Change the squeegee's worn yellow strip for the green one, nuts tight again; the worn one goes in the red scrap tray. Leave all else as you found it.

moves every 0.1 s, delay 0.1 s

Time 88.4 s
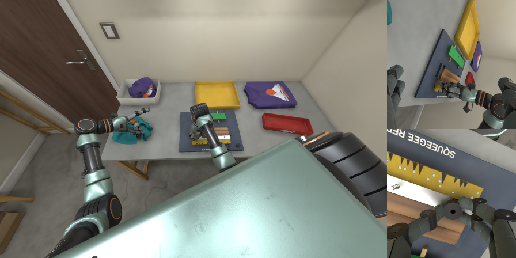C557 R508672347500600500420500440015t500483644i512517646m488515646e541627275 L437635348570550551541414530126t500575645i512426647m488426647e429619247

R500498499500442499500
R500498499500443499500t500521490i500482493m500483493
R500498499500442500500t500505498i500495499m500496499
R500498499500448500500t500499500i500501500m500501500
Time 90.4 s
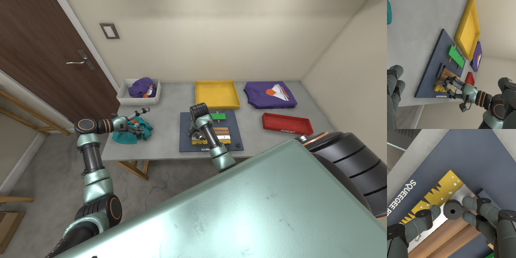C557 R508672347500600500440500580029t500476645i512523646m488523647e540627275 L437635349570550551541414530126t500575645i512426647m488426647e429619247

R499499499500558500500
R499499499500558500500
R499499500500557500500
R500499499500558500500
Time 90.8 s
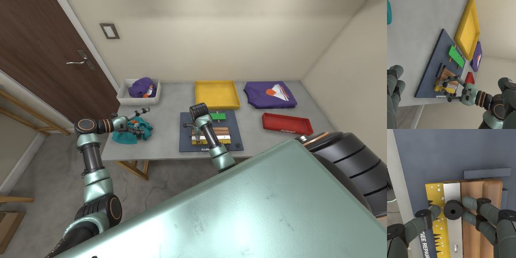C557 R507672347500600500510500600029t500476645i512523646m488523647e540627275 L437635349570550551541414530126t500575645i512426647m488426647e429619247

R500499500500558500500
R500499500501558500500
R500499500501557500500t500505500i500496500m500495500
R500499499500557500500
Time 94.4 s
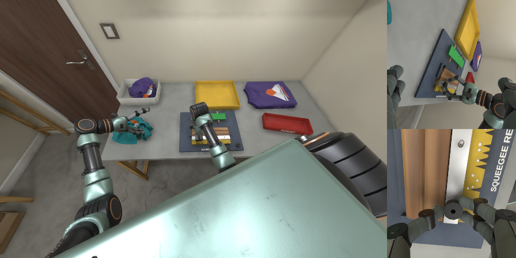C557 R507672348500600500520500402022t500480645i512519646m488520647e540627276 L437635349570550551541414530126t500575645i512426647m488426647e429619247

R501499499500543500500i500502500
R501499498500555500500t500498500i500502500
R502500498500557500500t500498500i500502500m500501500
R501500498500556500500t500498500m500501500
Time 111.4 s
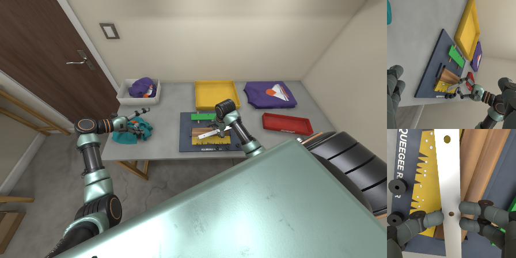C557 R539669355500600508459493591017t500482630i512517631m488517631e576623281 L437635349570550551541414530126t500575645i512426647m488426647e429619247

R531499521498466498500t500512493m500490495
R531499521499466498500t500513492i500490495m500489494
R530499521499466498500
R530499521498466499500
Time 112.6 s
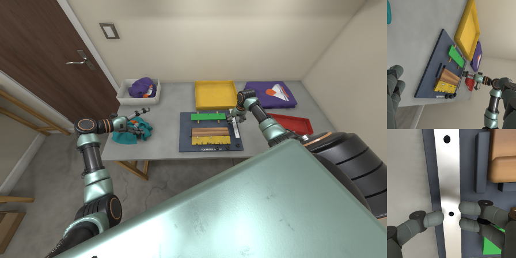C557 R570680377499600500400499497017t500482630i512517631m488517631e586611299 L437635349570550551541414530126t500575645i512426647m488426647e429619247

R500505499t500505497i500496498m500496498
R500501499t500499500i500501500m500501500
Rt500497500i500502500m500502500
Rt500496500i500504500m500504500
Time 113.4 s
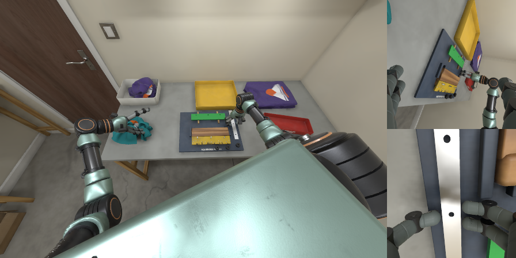C557 R570683377500600500400500497029t500476630i512523631m488523631e586612299 L437635349570550551541414530126t500575645i512426647m488426647e429619247

hold
hold
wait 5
R500488499
R499477498
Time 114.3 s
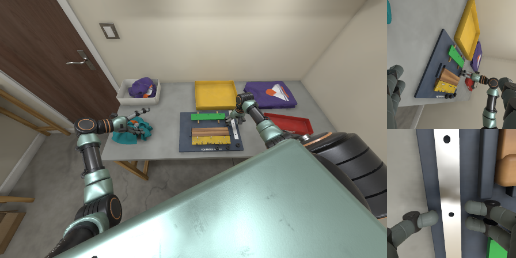C557 R570683377500600500400500498032t500475630i512524631m488524631e586612299 L437635349570550551541414530126t500575645i512426647m488426647e429619247

R499469498
R496467496500502500500t500497500i500503500m500502500
R487474488500514500500t500490502i500511504m500511504
R475484479500528501500t500489505i500512506m500512506
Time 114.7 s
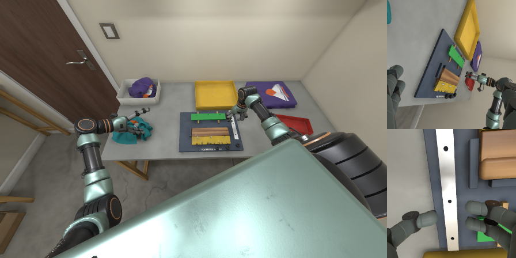C557 R568670376500600500400500501035t500473630i512526631m488526631e590609299 L437635349570550551541414530126t500575645i512426647m488426647e429619247

R468491474500536502500
R464495471500539502500i500504502m500504502
R463498470500539502500
R463498470500540502500
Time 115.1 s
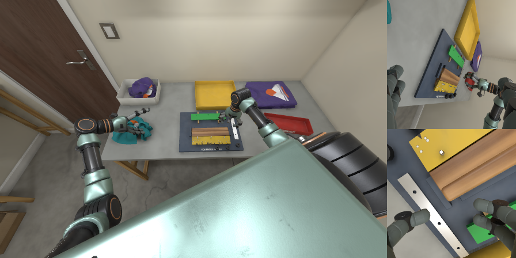C557 R554667365498600501414498551055t500464635i512536637m488536637e590613293 L437635349570550551541414530126t500575645i512426647m488426647e429619247

R463498470499541503500
R464498471499540503500t500499501
R464498471499539503500
R466498472499537503500
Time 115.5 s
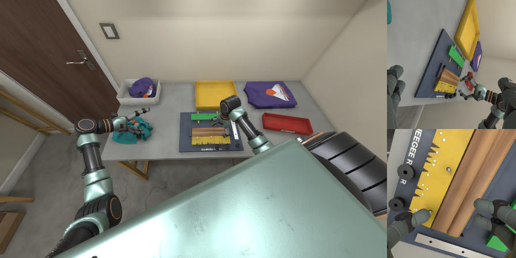C557 R538666353495600503458495591056t500463636i512536637m488536637e581621284 L437635349570550551541414530126t500575645i512426647m488426647e429619247

R472498477499531502500
R481498484499521501500
R490499492499511501500
R497499497
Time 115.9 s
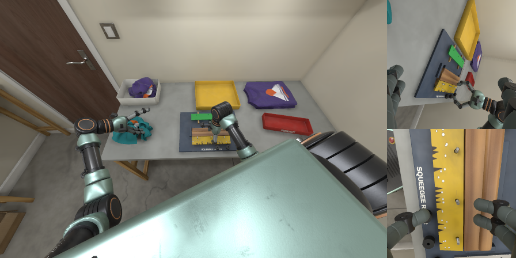C557 R528666345494600504497496600056t500463636i512536637m488536637e570626275 L437635349570550551541414530126t500575645i512426647m488426647e429619248

hold
hold
Lt500499500
Lt500482507i500508504m500508504
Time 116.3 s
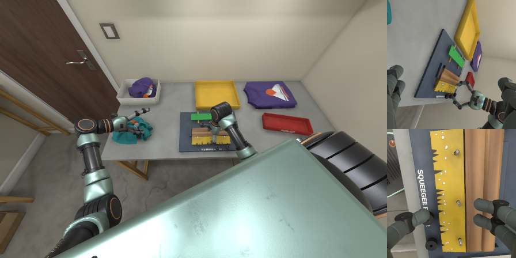C557 R527666344494600503498497600056t500463636i512536637m488536637e568626274 L437635349570550551541414530126t500575645i512426647m488426647e429619247

Lt500449511i500530510m500530510
Lt500420502i500552510m500552510
Lt500406478i500550506m500550506
Lt500433475
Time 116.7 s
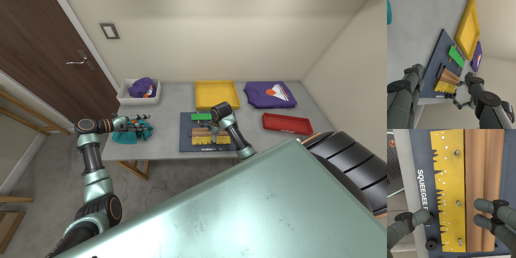C557 R527666344494600503498497600056t500463636i512536637m488536637e569626274 L437635349570550551541414530011t500497651i512469658m488469658e429619247

Li500516499m500516499
Li500511499m500511499
Lt500485490i500511499m500511499
Lt500487490i500511499m500511499
Lt500486489i500511499m500511499
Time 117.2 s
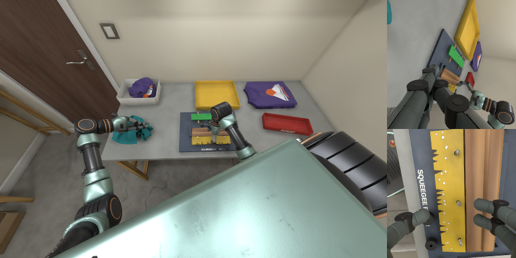C557 R528666344494600503498497600056t500463636i512536637m488536637e569626274 L437635349570550551541414530000t500477643i512473658m488473658e429619247

R499499500 Lt500487490 B500501498
R498499501500499500500 Lt500485488 B499502496
R498499502 Lt500485487 B499503494
R497499503500499500500 Lt500484487 B499504493
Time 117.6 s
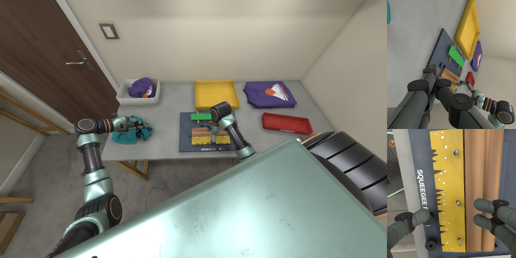C557 R527666345494600503497497600056t500463636i512536637m488536637e568627275 L437635349570550551541414530000t500478643i512474658m488474658e429619247

R496499503500498500500 Lt500485487i500510499m500510499 B499505492
R495499504500498500500 Lt500486488 B498505491
R495499505501498500500 Lt500486487 B498505489
R495499505501498500500 Lt500485487i500509499m500509499 B498506488
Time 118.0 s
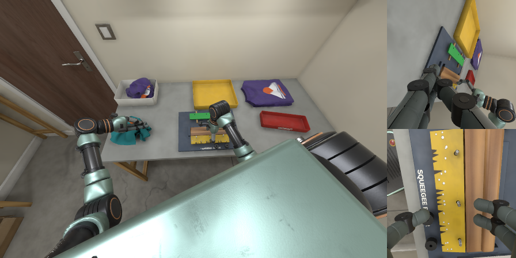C557 R526666346494600503495497600056t500463636i512536637m488536637e566627276 L437635349570550551541414530000t500479643i512475658m488475658e429619247

R494500505500497500500 Lt500486487 B498507486
R493499506500497500500 Lt500483485i500508499m500508499 B497508486
R492498507500497500500 Lt500484485 B497509484
R492499507500497500500 Lt500482483m500507499 B497509483
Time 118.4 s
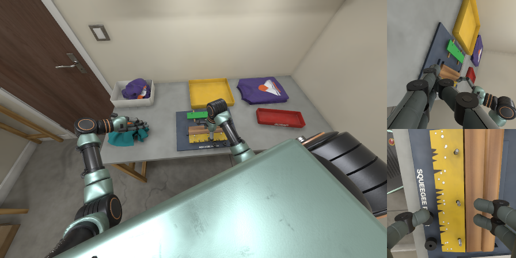C557 R522666350494600503490497599056t500463636i512536637m488536637e560627279 L437635349570550551541414530000t500479642i512475658m488475658e429619247

R491499508501496500500 Li500508499 B497509482
R491499509500496500500 Lt500484485 B497510481
R490499508500496500500 Lt500486486i500507500m500508500 B497511480
R489499509500496500500 Lt500486486i500508500 B496511479
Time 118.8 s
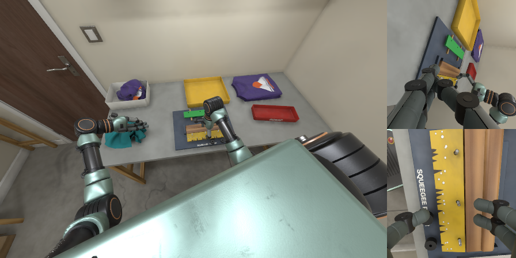C557 R519666353493600502485497599056t500463636i512536637m488536637e557626282 L437635349570550551541414530000t500477640i512474658m488474658e429619247

R488499509501496500500 Lt500485486i500507500 B496511479
R488498509501496500500 Lt500486487i500508499m500507499 B496512478
R489499508500495500500 Li500509499m500508499 B496513476
R487499509500495500500 Lt500485486i500507499m500507500 B496513476
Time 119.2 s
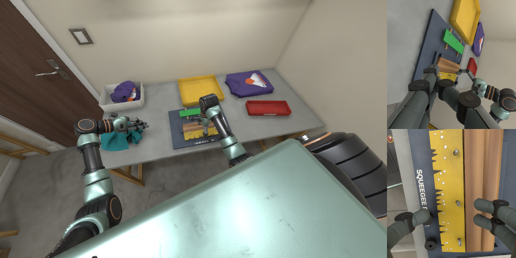C557 R513666358493600502478496598056t500463636i512536637m488536637e549625286 L437635349570550551541414530000t500478640i512475658m488475658e429619248

R487499509500495500500 Lt500486487 B496513476
R487499509500495500500 Lm500506500 B496513476
R486499509500495500500 Lt500486487i500507500 B496513476
R486499508501496500500 Lt500487488m500505500 B496512476
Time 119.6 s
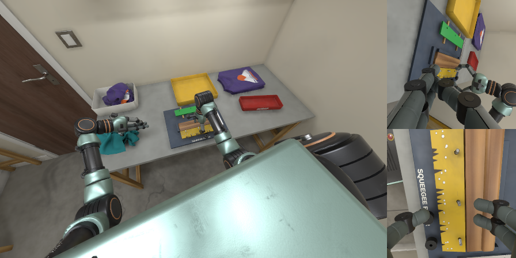C557 R508666362493600501471497596056t500463636i512536637m488536637e544623290 L437635349570550551541414530000t500478640i512475658m488473658e429619248

R486499508501496500500 Li500506500m500507500 B496513475
R487499508500495500500 B496513475
R486499508500495500500 Lt500487489i500507499 B496513475
R485498508500495501500 Li500508499 B496513475
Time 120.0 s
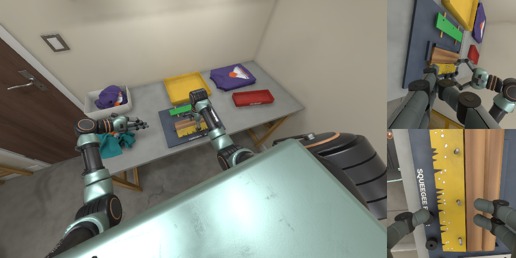C557 R502666366494600501464497593056t500463636i512536637m488536637e538620294 L437635349570550551541414530000t500478640i512473658m488474658e429619248

R486498506500495501500 Lt500487488 B496513476
R486499506500495500500 Lt500487489i500509499 B496513476
R486499506501496500500 B496512478
R486499506501496500500 Lt500488489i500509498 B496512478
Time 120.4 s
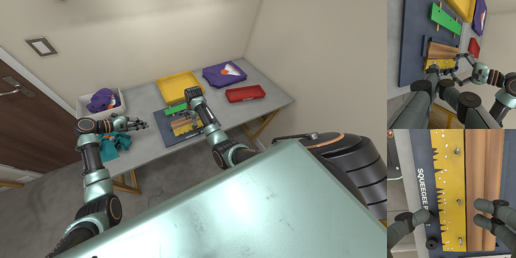C557 R495666370493600500457497590056t500463636i512536637m488536637e533618298 L437635349570550551541414530000t500479641i512475658m488475658e429619247

R487499505500496500500 Lt500485487i500509498 B496511478
R488499505500496500500 Lt500487489i500508498 B497511478
R488499505500496500500 Lt500487490i500508497 B497511479
R488499505500496500500 Lt500489492 B497510481
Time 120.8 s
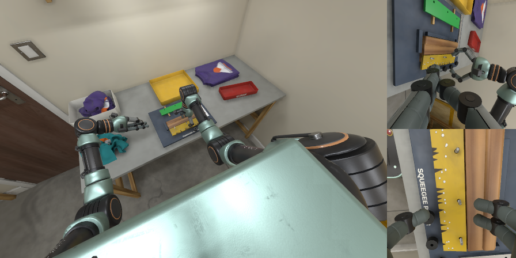C557 R489666372493600500452497588056t500463636i512536637m488536637e528614301 L437635349570550551541414530000t500480641i512476658m488475658e429619248

R489499503500496500500 Lt500489490i500506498 B497510482
R490498503501497500500 Lt500489490i500508498 B497509483
R490499503501497500500 Lt500488488i500507499 B497509484
R490498502500497501500 Lt500489490 B497508485
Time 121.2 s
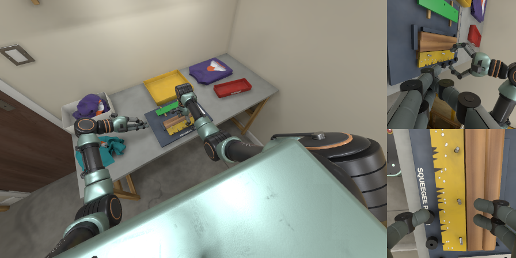C557 R485666374494600500448497585056t500463636i512536637m488536637e525611303 L437635349570550551541414530000t500478640i512477656m488474658e429619247

R492499501500497501500 B497507486
R493499502500497500500 B498506487
R494499502 Lt500490491 B498506488
R494499501500499500500 Lt500490492i500507500 B498505490
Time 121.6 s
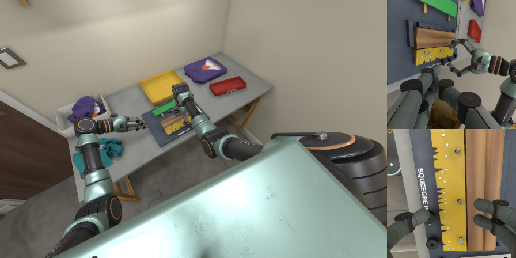C557 R481666375493600499444497583056t500463636i512536637m488536637e523609305 L437635349570550551541414530000t500478639i512477656m488474658e430619247

R495499501500498500500 Lt500492494 B499505492
R496499500 Lt500491493i500510499 B499504493
R497499500 Lt500490492i500508499m500506499 B499503494
R498499500501499500500 Lt500487489i500507500 B499502496
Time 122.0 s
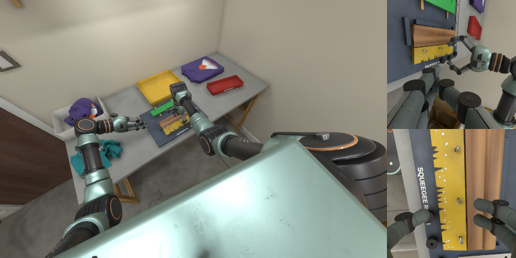C557 R478666376493600499442497582056t500463636i512536637m488536637e522607307 L437635348570550551541414530000t500478640i512477657m488474658e430619247

R500498500 Lt500491492m500506499
R500498499 Lt500490491m500508498
Lt500489491i500505500
Lt500488490i500504500m500507499
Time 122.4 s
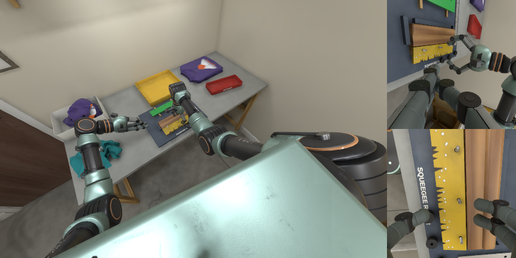C557 R478666376493600500441496581056t500463636i512536637m488536637e521607307 L437635349570550551541414530000t500478640i512475658m488476657e430619247

Lt500490492m500507499
Lt500490492i500504499m500510499
Lt500491493i500506499m500509499
Li500506498
Lt500488490i500508498
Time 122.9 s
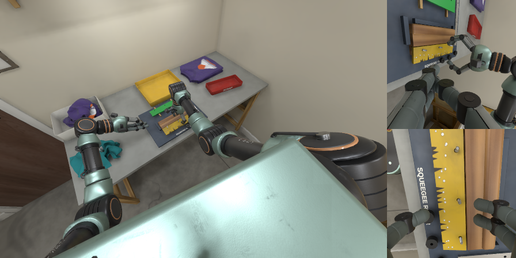C557 R478666376493600500441496581056t500463636i512536637m488536637e521607307 L437635348570550551541414530000t500478640i512475657m488476657e429619247

Lt500491493i500508498m500508499
Lt500491492m500508500
R500500499 L501500499t500492494i500507499
R497507496503500504500 L504507499t500490491m500508500
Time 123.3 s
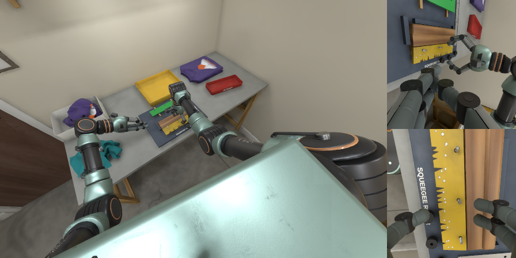C557 R478666376493600500441496581056t500463636i512536637m488536637e521607307 L437635348570550551541414530000t500477640i512477656m488475658e429619247

R494516493506500508500 L507516499t500491492i500507500m500507500
R494521491508500509500 L512527498501500499500t500490491m500505500
R494521492508500510500 L515536498502499498500t500490492m500506499
R496519494509501509500 L517542498
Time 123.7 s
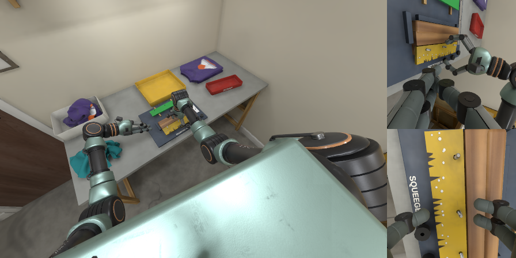C557 R474675374481598510443481580056t500463636i512536637m488536637e524615298 L442647348571548552539412529000t500478640i512477657m488474658e433621245

R500514498509501507500 L517542498501500499500t500488490i500507500
R500508501506500504500 L517541499501500499500t500489491m500508498
R498503503502500502500 L516539499501499498500t500491493i500508499
R497500503 L514531501t500492494i500505500
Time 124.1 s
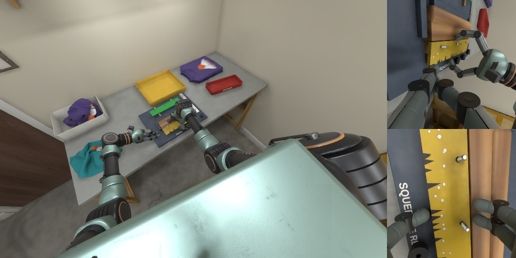C557 R473679374474595518445470578056t500463636i512536637m488536637e527618293 L448663348571546553537411527000t500477640i512474658m488476657e436622245

R498499503 L511524502i500505499m500509498
R498499502 L509516505t500490493i500506499m500507499
Rt500500499 L509513505t500491494i500506499
R500496500499500499500 L506506503t500491494i500507498m500506500
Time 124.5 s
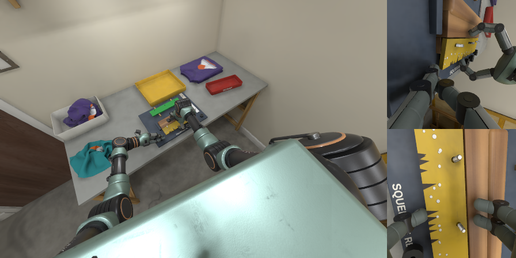C557 R473679375474595518445470578058t500461636i512536637m488536637e526617295 L453674350572545553536411527000t500478641i512474658m488477656e438620249

R499493500t500502499 Lt500491494
R499492501498500499500 Lt500492494i500504498m500509499
R499492501498500499500t500503500 Li500508498m500508499
R500493500 Lt500491492m500508500
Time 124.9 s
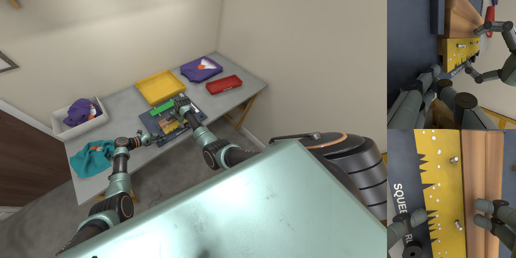C557 R472676376476596515445473579059t500460636i512536637m488536637e525616297 L454674351571546553536411528000t500476640i512476656m488476657e438620249

Lt500489490i500508499
R500498500t500505499 Lt500493493m500508500
Lt500491492i500507500m500506500
L500500499t500491493i500507500m500505500
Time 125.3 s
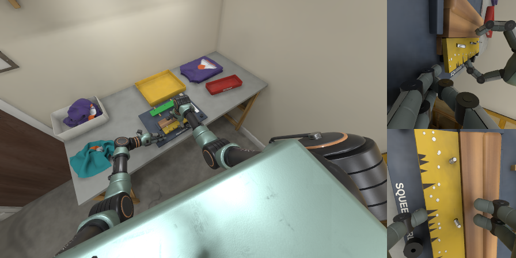C557 R472676376476596515445474579058t500461636i512536637m488536637e525616297 L454674351571546553536411527000t500478640i512478656m488475658e438620249

Rt500505499 L503500502i500509499m500504499
L508500505i500507499
Rt500505499 L510500506t500487490i500506500m500505499
Rt500505499 L510499506501500500500t500489493i500506500m500506498
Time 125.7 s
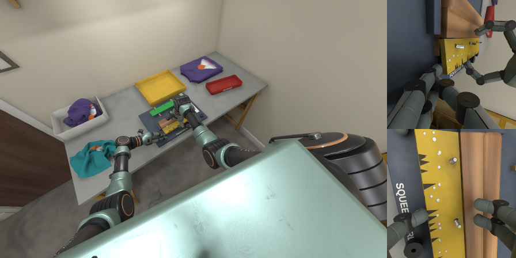C557 R472676376476596515445474579058t500461636i512536637m488536637e525616297 L455674352571546553536411528000t500479641i512478657m488475658e439619251

R501499499499500499500 L506496504502500498500
R502499497496499497500t500506499 L502491501503500496500i500506500m500504498
R501500497492499494500t500505499 L499488499504500496500t500493494i500506500m500508498
R500501499489498491500 L498488498504500496500t500493494i500506500m500509499
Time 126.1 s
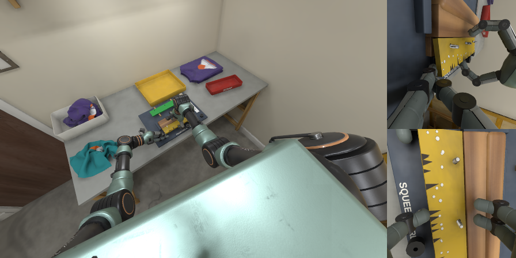C557 R473676375480598509443481580054t500465635i512536637m488536637e524613300 L457671353573541555533409524000t500476640i512472658m488476656e439619251

R499501500488498490500 L499492498502500497500t500494495i500507500
R499500500488499491500t500501500 Lt500493494m500511498
R500501499492499495500t500501500 Lt500493495m500510499
R501504498t500501500 Lt500491493i500506499m500507500
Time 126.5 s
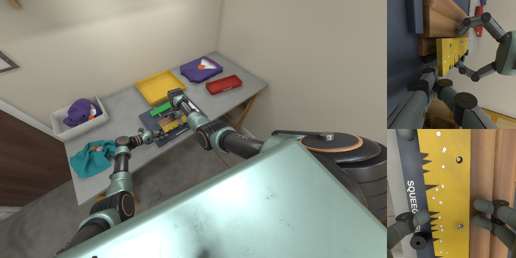C557 R473676375492599494440500580055t500464635i512536637m488536636e519603310 L457669353574538555530407523000t500477640i512473658m488477656e439619250

R502505497t500501500 Lt500493494i500506499m500510499
Rt500501499i500497495m500497496 Lt500491493i500507499m500508500
Rt500500499i500495494m500495495 Lt500489490i500509498
Ri500495495m500494496 Lt500493494
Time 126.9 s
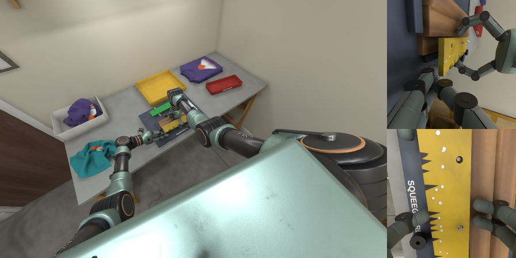C557 R473677375492599493440500580052t500464635i512533633m488533632e518601312 L457669353574538555530407523000t500477640i512475657m488474658e439619250

Rt500499500i500495498m500495499 Li500508499m500510499
Ri500496499m500496500 L501498499501500500500t500489491i500509499
Rt500505499m500498500 Lt500492494m500509498
Rt500518494i500491496m500492497 Li500508499m500505499
